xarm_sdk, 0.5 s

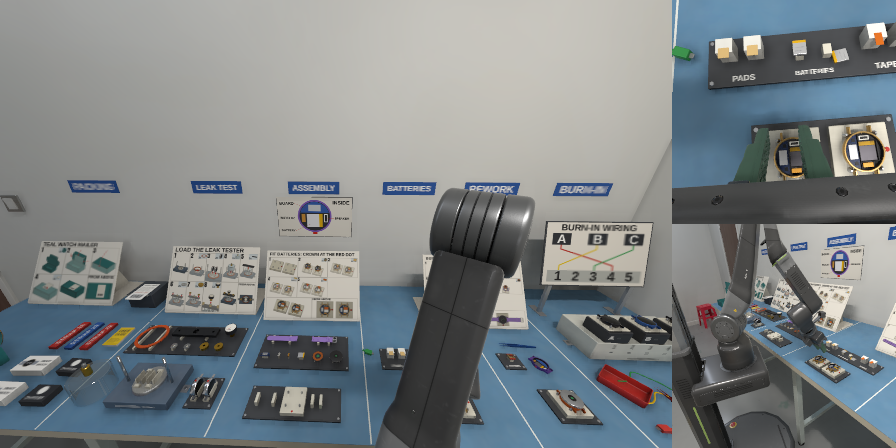R 430 -94 76, 51 14 -85, 26 -97 0, 28. Base. Camera -81 26 742, 89 28 -35, 30 -96 0
arm.set_servo_cartesian([429.6, -94.3, 76.3, -179.9, -31.7, 15.0])
arm.set_gripper_position(216)
base.move(0.0, 0.0, 0.0)

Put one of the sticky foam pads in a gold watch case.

arm.set_servo_cartesian([513.3, -6.8, 78.3, -180.1, -37.2, 15.1])
arm.set_gripper_position(172)
base.move(0.0, -0.1, 0.0)
